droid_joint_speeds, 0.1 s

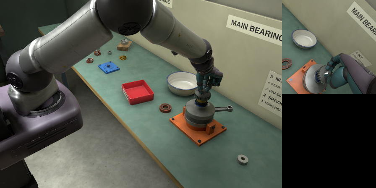R joints 63 56 52 93 -52 21 0, 590 -204 184, -1 0 -100, 99 10 -1, 12, tips 15 34 122, 23 60 123, 6 61 123, -10 40 61, -21 40 55. Torso joints 812. Base. Camera -71 -602 692, 53 62 -58, 75 -66 -1

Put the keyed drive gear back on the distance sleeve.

[0.03, -0.03, 0.07, -0.01, 0.05, 0.08, -0.03, 0.82, 0.000, -0.017, 0.006, 0.005, 0.016, 0.005, 0.000, 0.013, 0.006, 0.000, 0.000, 0.000, 0.000, 0.000, 0.000, 0.000, 0.000, 0.000, 0.00]
